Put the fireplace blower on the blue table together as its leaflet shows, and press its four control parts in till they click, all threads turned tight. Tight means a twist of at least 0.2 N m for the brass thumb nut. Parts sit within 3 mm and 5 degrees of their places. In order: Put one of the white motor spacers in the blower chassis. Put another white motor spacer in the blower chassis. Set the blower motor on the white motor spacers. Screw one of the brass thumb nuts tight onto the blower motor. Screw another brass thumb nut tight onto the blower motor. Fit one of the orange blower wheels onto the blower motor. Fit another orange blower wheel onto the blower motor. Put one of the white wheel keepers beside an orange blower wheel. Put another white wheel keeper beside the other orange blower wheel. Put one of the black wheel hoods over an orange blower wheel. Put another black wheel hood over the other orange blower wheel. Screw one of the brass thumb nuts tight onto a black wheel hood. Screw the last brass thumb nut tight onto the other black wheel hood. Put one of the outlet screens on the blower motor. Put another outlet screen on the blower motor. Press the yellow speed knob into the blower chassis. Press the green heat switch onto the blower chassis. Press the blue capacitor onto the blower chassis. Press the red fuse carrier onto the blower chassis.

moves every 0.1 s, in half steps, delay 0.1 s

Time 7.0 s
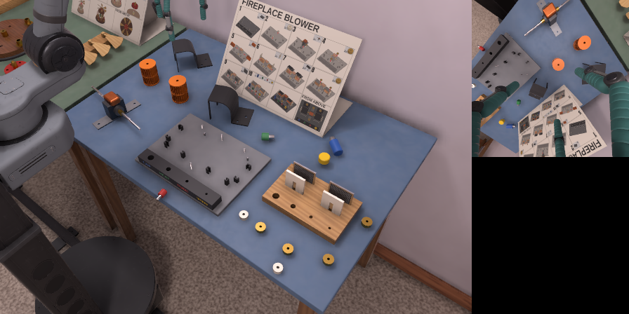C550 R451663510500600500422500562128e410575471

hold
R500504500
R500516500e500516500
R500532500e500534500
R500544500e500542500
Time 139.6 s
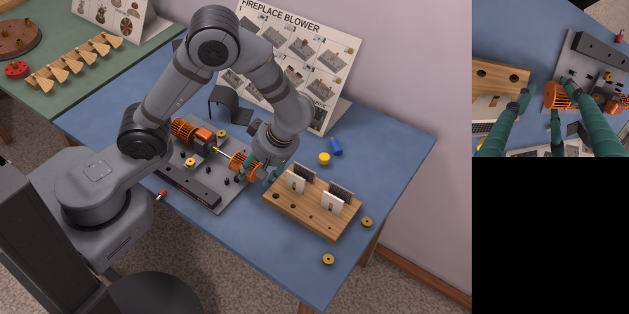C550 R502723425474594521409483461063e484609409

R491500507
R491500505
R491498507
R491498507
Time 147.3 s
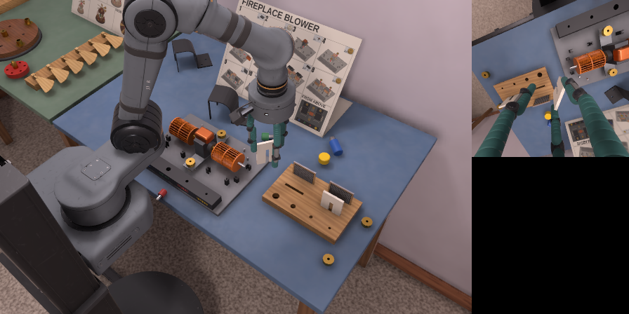C550 R511696421501600500404501527065e458598416

R446486531499416502500
R452514527499438502500
R465542520499466502500
R483550510501486503500
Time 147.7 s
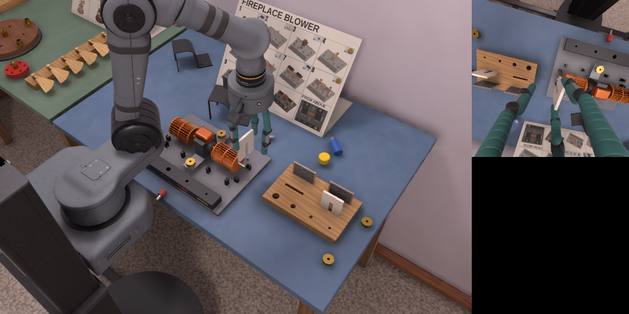C550 R500695428501600500405500468065e449596417

R495542502
R500522500
R500506500
hold
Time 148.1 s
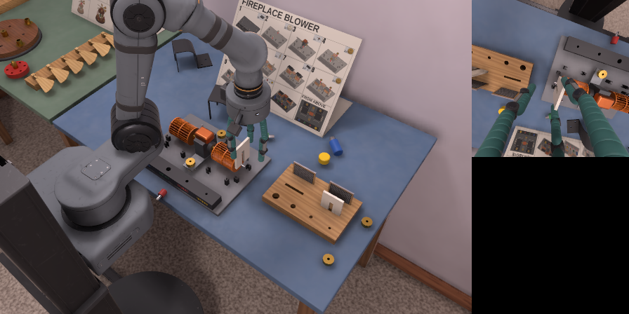C550 R498704429499600500407499463065e452597419

hold
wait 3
R498500499498500499500
R498500499499498497500
R498502499499498497500
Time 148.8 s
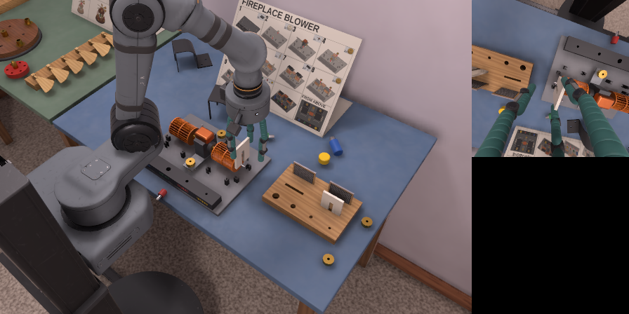C550 R497704429500600500407500463065e451597419

R500506500498500499500
R500510500
R500512500
R500512500
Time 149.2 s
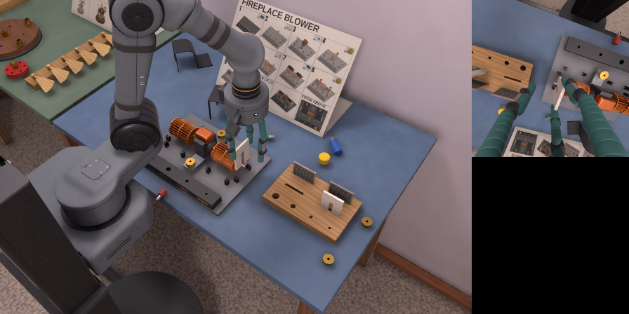C550 R497705429501600499407500462065e451597419

R500510500
R500510500
R500510500
R500510500
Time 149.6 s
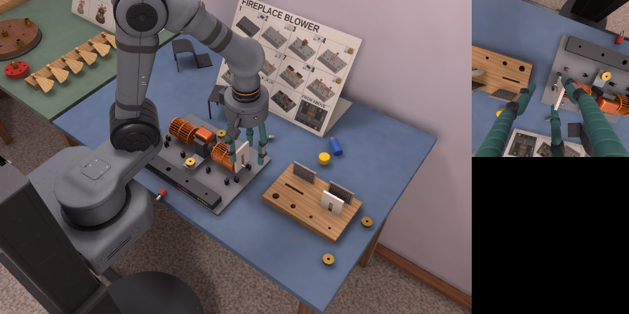C550 R497708429501600499407500462065e453597420

R500512500
R500512500
R500510500
R500510500
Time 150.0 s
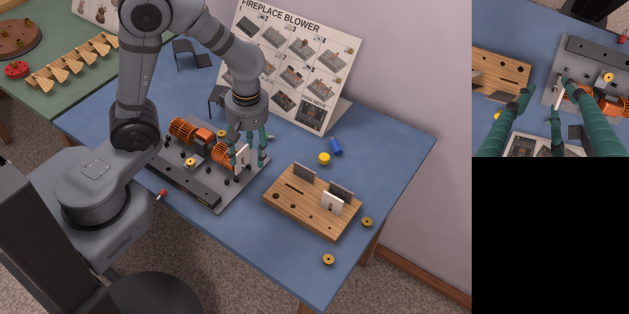C550 R497710429501600499407500462065e455598420

R498510499
R500512500
R500512500
R500510500
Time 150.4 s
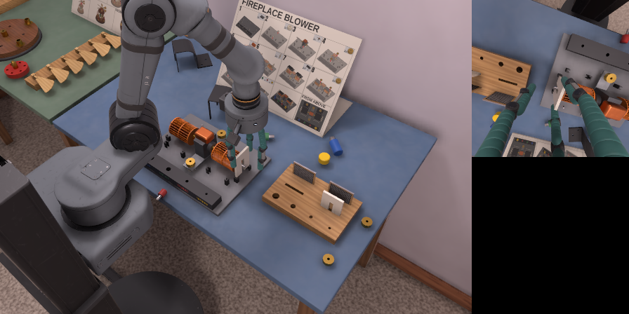C550 R497713429501600499407500462065e456598420

R500510500
R500510500
R500512500
R500512500
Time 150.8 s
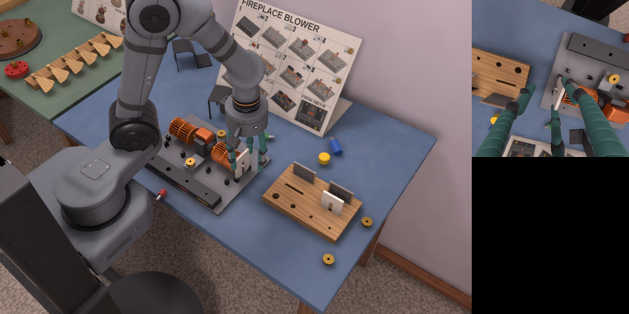C550 R497715429501600499407500462065e458599421

R500510500
R498508499
hold
hold
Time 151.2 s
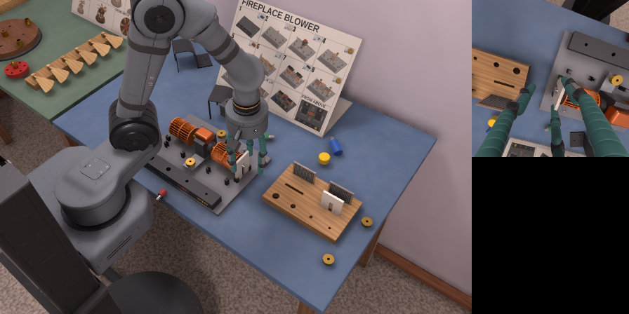C550 R497717429501600499407500462065e460600421

R500502500500500500512
R500500500
hold
hold
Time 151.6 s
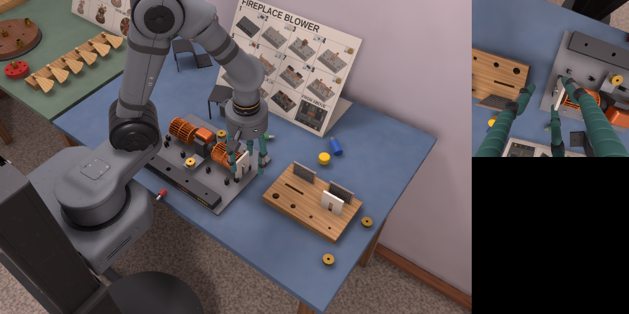C550 R497717429501600499407500462069e459600421

hold
hold
hold
hold
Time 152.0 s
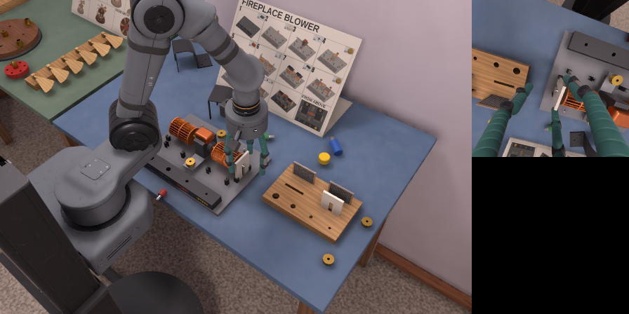C550 R497717429501600499407500462077e459600421

hold
R500496500
R500478500
R503456499
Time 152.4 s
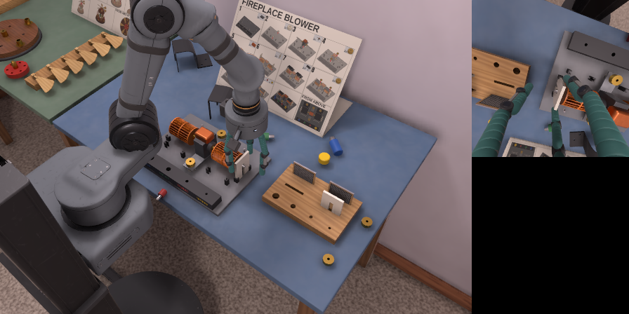C550 R497717429501600499407500462077e459600421

R515442489500506500500
R534440477500516500504
R560456460500540500500
R581476447502564501500
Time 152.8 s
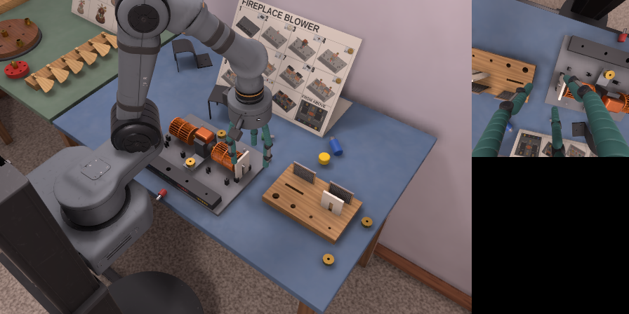C550 R499707427502600499406501465077e454597418

R587490443502580501500
R581494447500588500500
R573498451500590500500
R570500452501590498500
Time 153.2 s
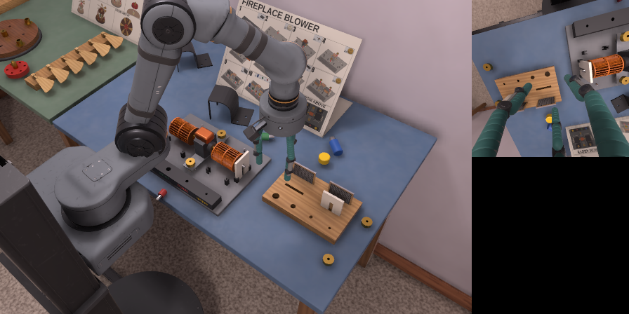C550 R518702415500600499403500524081e467600413

R576504450501590498500
R581506447501586498500
R581516447501570498500e568544472
R575524451501552498500
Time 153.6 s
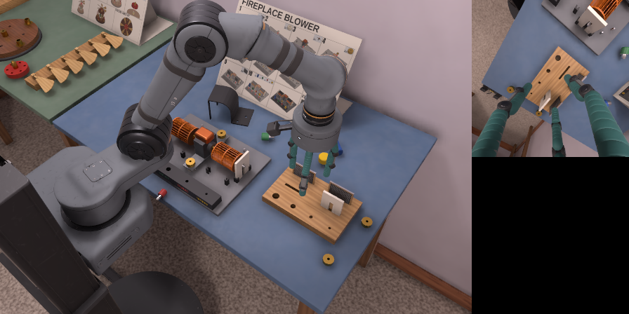C550 R535702404499600500440500580081e482607407

R550532469499530497500
R524534484499510497500
R506522496
hold
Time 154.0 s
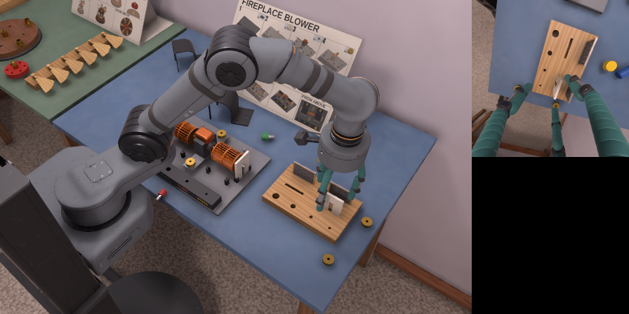C550 R546707397499600500463499593081e493615402

hold
hold
hold
hold
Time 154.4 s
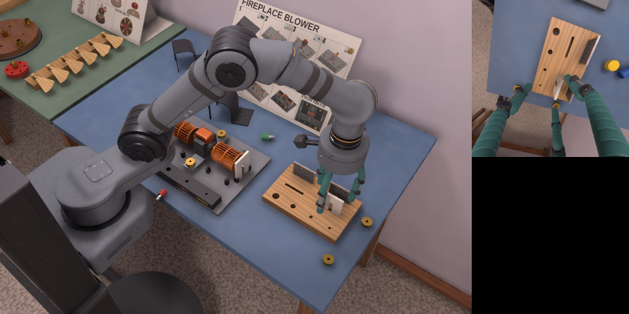C550 R546709397500600500462500593081e493615402

R501518503
R501538503
R499544502
R500538500498502499473
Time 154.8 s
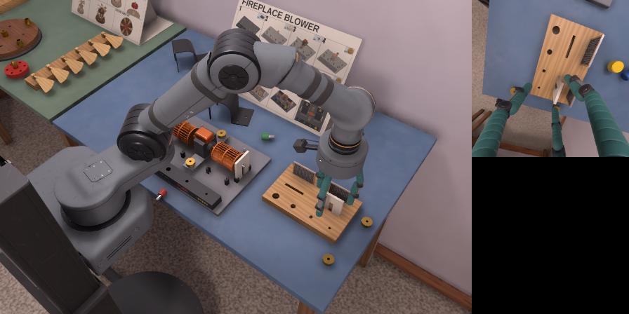C550 R547714397500600500462500593081e494616403

R500524500
R500510500501500498500
hold
hold
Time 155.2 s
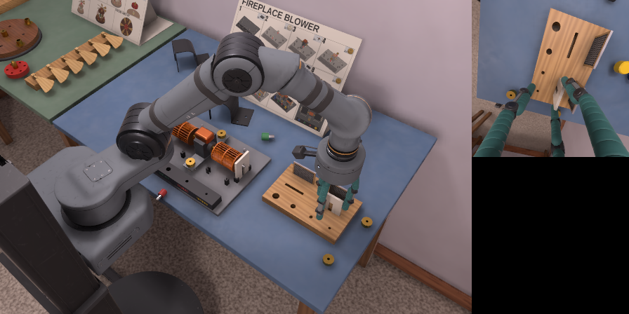C550 R546719397500600500463500593066e495619403

hold
R500476500
R499450502
R491430507
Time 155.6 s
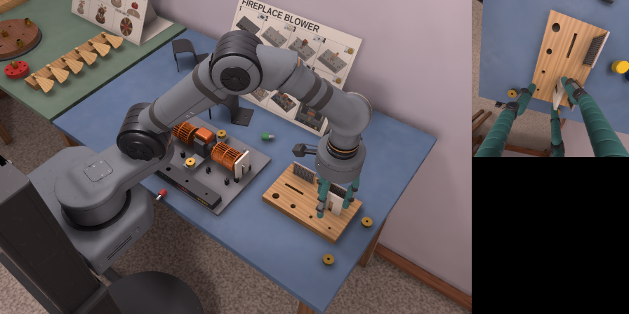C550 R547715397501600500463500593065e494618403

R478424517499504502500
R450430535499510502500
R425444555501518503500
R410458564499526502500
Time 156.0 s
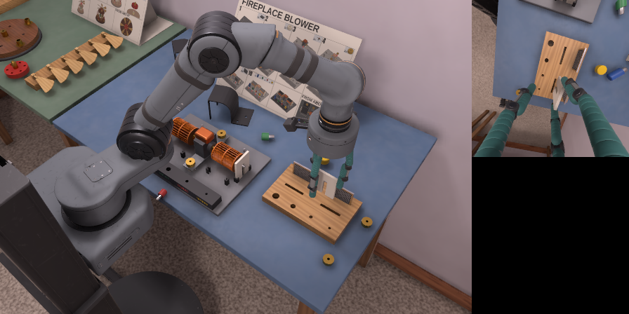C550 R539700403501600500468500595065e485610406

R406470569499530502500
R405478571499536502500
R405484571500544504500
R403486570500548504500
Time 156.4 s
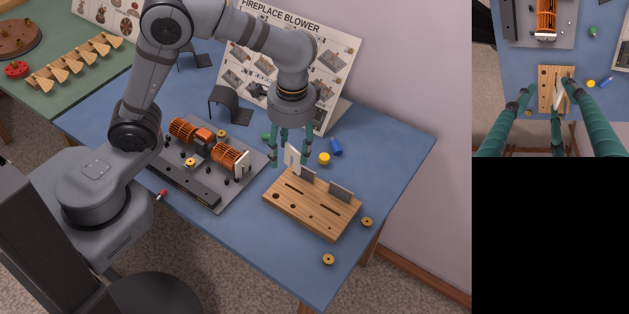C550 R518694418502600500493500600065e465601415

R403488570499550502500
R403488570499552502500
R403488570499554502500
R405488571501554503500
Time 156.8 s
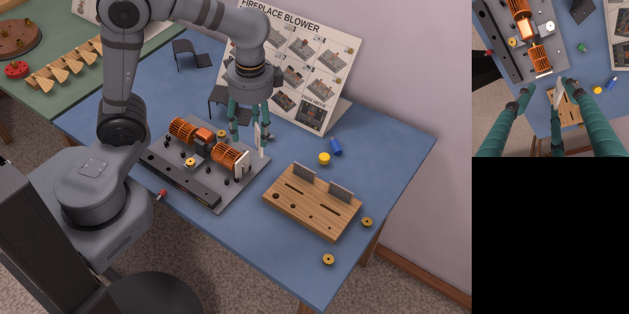C550 R497691433501600500531500595065e446597422

R405488571501554503500
R405488571499552502500
R405488571500550500500
R405488571500548500500
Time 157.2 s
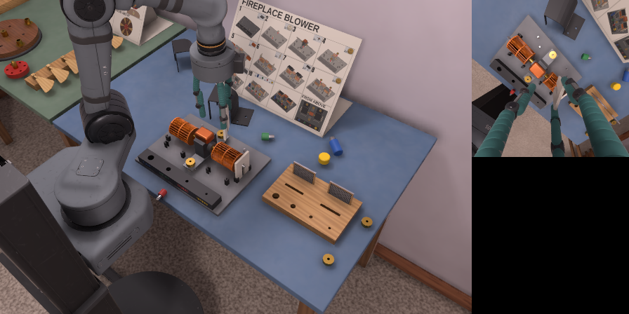C550 R479689446501600499563500578065e428596426

R404492568502544501500
R404496568502540501500
R403502570501534503500
R406514569499526502500
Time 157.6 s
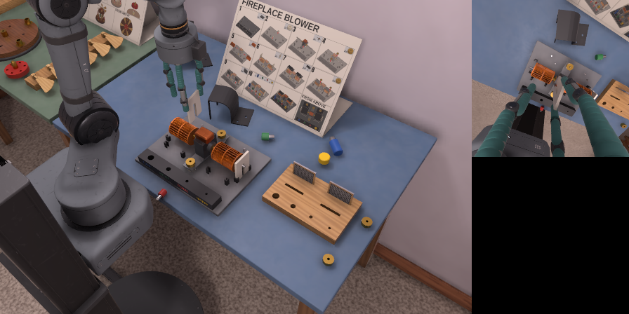C550 R455687463501600499587499550065e414596427

R414530565502520501500
R437552545502512501500
R466568525502506501500
R487564510
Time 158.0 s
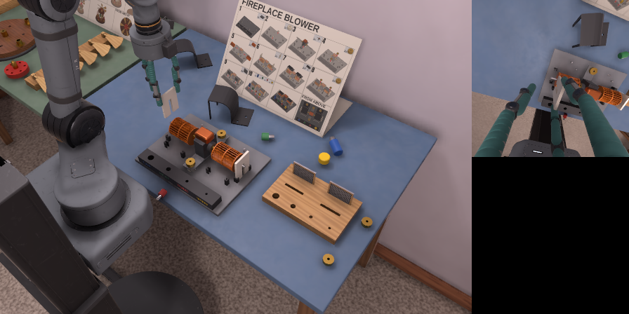C550 R439694474501600498592500539065e409597432

R499548502
R503524499
R503506499
hold
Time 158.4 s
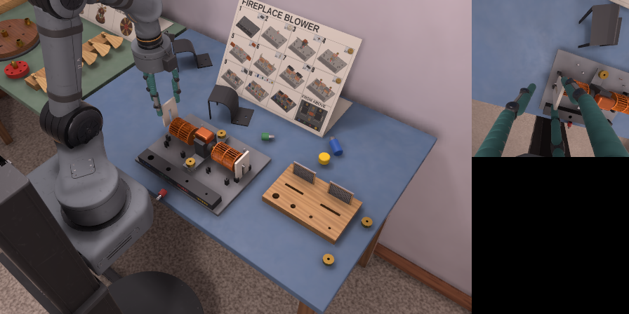C550 R438704476500600500593500538065e411598436

hold
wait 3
R501500498
R504500495503502499500
R504502495
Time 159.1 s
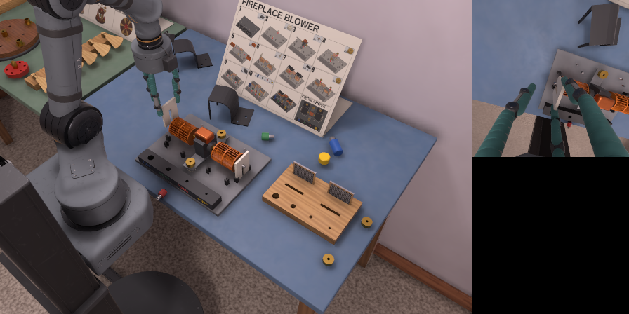C550 R438704475500600500593500538065e411598436

R501506498
R500510500
R500512500
R500512500
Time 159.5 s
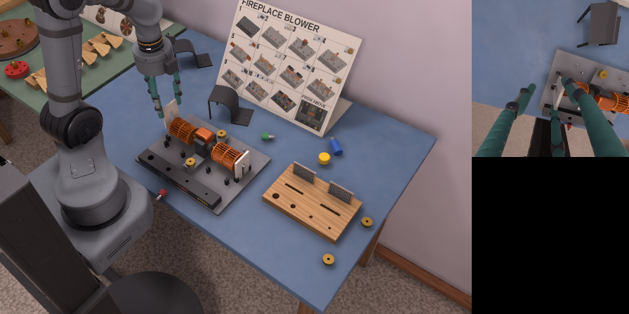C550 R438706475501600501593499537065e411598436

R500512500
R500510500
R500510500
R500510500
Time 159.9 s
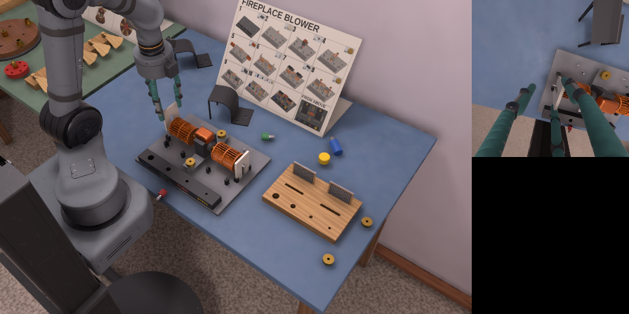C550 R438708475500600501593499537065e412599437

R500512500
R500512500
R500510500
R500510500
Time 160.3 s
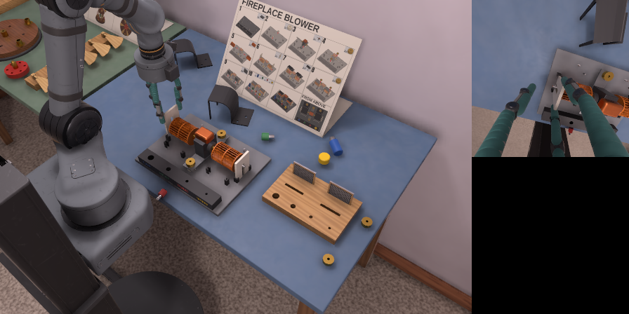C550 R438711475500600501593499537065e413599439

R500510500
R500512500
R500512500
R500510500
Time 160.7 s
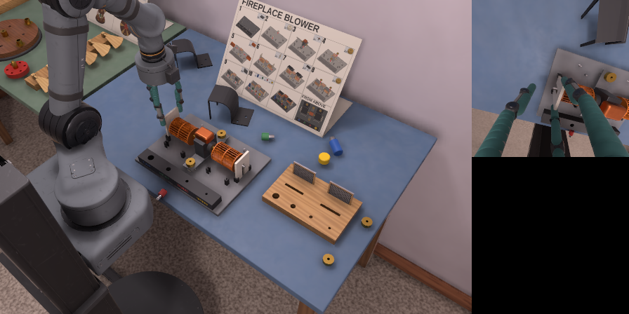C550 R438714475500600501593499537065e414600440

R501510498
R501510498
R500512500
R500512500
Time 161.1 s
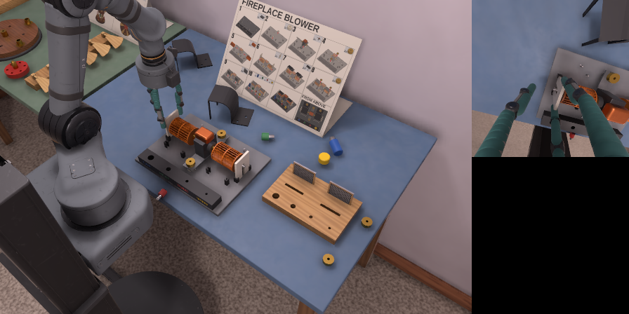C550 R438716475500600501593499537065e414600441

R500510500
hold
R500500500
hold
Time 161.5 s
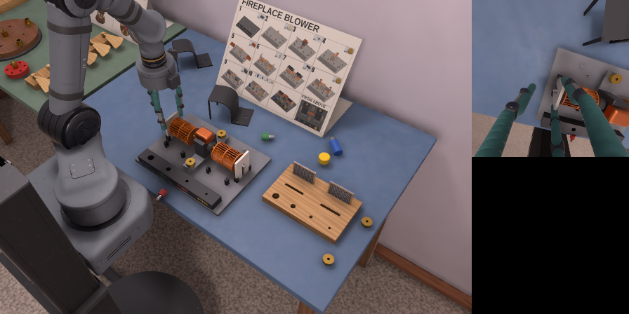C550 R438717475501600501593499537065e415601442

hold
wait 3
R502498501500500500512
hold
hold
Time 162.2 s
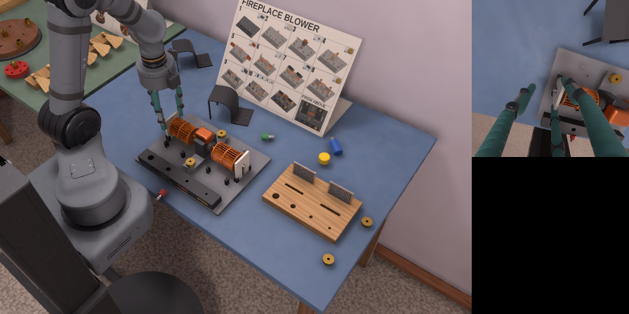C550 R438717475500600501593499537065e415601442

hold
hold
hold
hold
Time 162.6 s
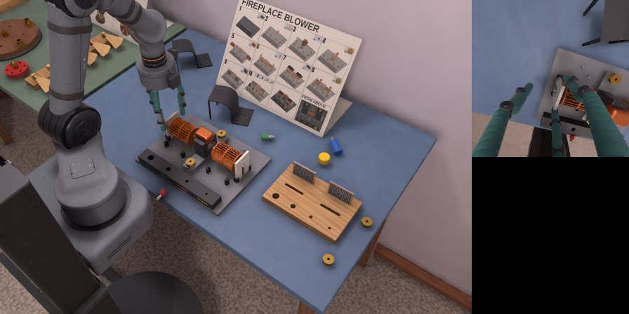C550 R438717475501600501593499537077e415601442

hold
hold
hold
hold
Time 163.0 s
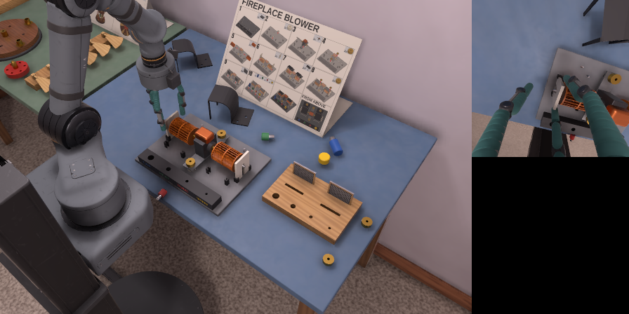C550 R438717475501600501593499537077e415601442

R500474500
R504448502
R523436512500498500500
R548438525499494502529
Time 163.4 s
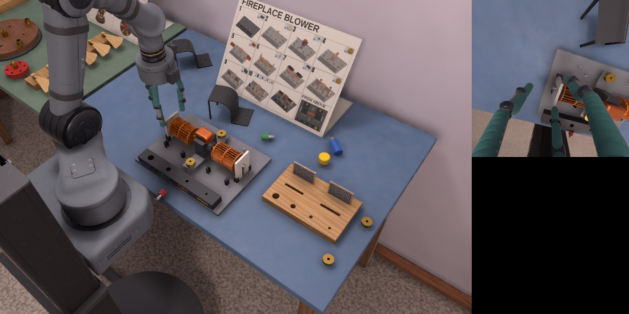C550 R439711475501600501593499537077e413599439

R580458542499488502500
R602480556499482502500
R611494560499480502500
R613502561500478500500
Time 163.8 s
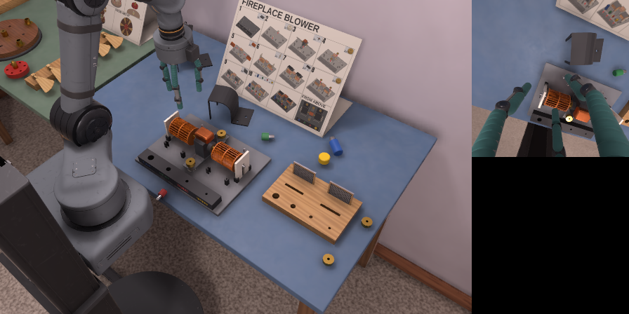C550 R454701484500600501589500545089e423601443

R608512557500480500500
R597524552500486500500
R567536537503492499500
R532540518
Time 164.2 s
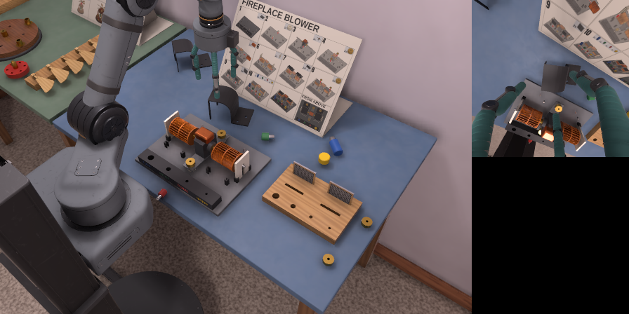C550 R475703495499600499583501556106e443610456

R508524506
hold
hold
hold
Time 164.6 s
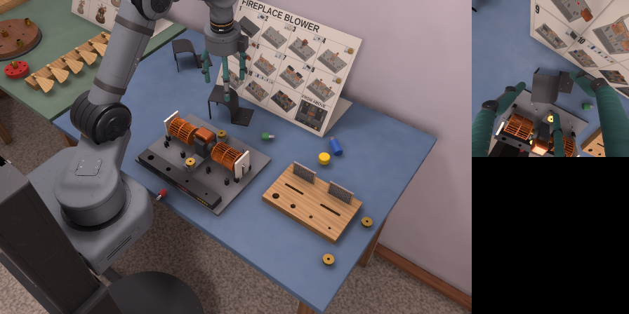C550 R482709499500600500581500558106e447613458

hold
hold
hold
R499516497
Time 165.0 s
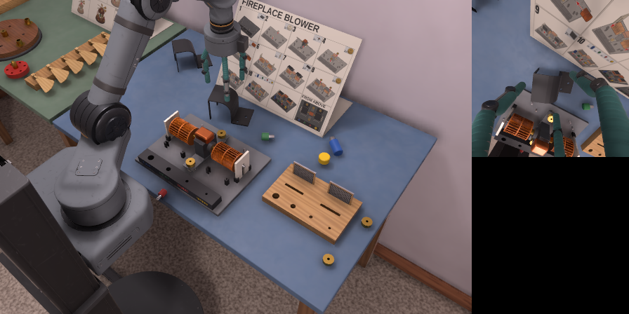C550 R482709499500600500581500558106e447613458

R498532495500498500500
R498540495
R499542497
R501540498
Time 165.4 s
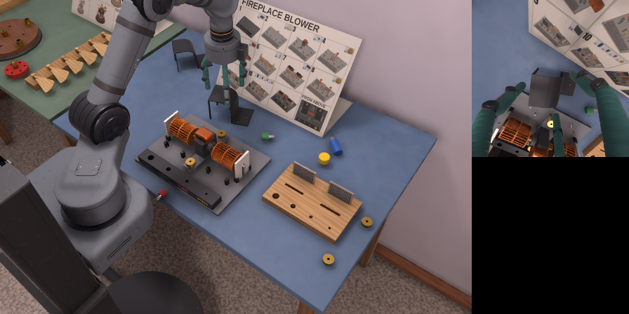C550 R481716498500600500581500559106e447615459

R499534497500500500471
R498520499
R500508500
hold
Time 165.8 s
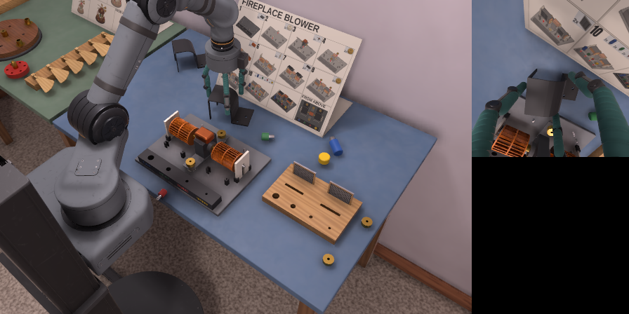C550 R481722498500600500581500559097e449617461

hold
hold
hold
hold
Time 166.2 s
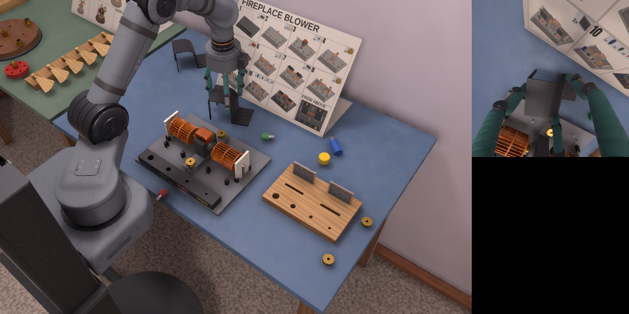C550 R481722498500600500581500559089e449617461

R496474498500498500500
R491446492500494500500
R471426470500474500500
R452420449500450500500
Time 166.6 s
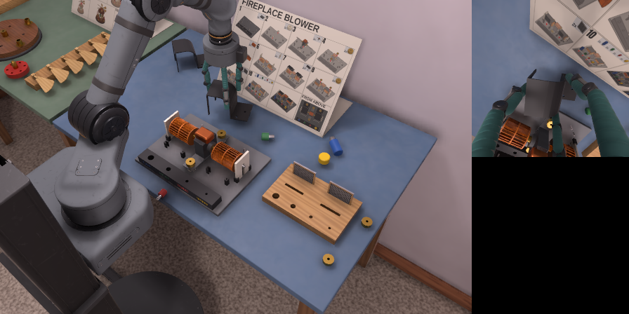C550 R481716497500600500580500560088e447614459

R441422438499428502500
R437432432497412501500
R436440430497406501500
R433448428495408502500
